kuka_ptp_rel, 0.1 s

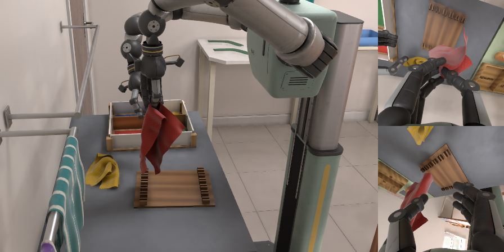R joints 91 42 -96 102 -59 24 -79, 493 -62 221, -18 54 -82, -62 -71 -33, 51, tips 0 -36 145, 23 33 146, 0 33 146, -23 32 146. L joints 126 22 -113 110 -71 28 95, 478 84 327, -1 1 -100, -15 99 1, 0, tips 0 9 144, 23 1 145, 0 -9 147, -23 2 145. Torso joints 801. Base. Camera 549 1211 800, -14 -89 -44, -99 15 3

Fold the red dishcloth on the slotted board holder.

R: PTP_REL {A1 -0.79, A2 0.71, A3 0.92, A4 0.99, A5 0.74, A6 -0.14, A7 2.91}
R: GRIP(52.5)
L: PTP_REL {A1 0.59, A2 0.14, A3 -0.83, A4 0.44, A5 1.05, A6 -0.21, A7 1.89}
L: GRIP(0.0)
